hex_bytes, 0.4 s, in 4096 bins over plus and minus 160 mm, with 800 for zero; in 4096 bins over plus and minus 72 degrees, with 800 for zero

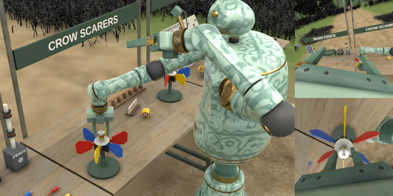R -198 1023 1436, 0 100 0, 99 0 11, 41. L -13 485 1129, -82 32 47, 57 42 71, 110. Base. Camera 1221, 0 51 86, 100 0 0

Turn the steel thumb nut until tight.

8058087FC8068042E39FB800800800800800800000800800800
